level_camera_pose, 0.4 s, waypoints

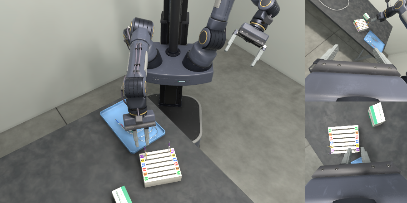R -49 850 587, 8 93 -37, -98 0 -21, 28. L 344 676 880, -50 62 -60, -86 -34 37, 110. Camera 991, -1 73 68, 100 1 0
R488713397508593463402500479028 L586669470450562440414466537110

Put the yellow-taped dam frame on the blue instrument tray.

R491714391507593463402500480028 L586669470449562440414466538110
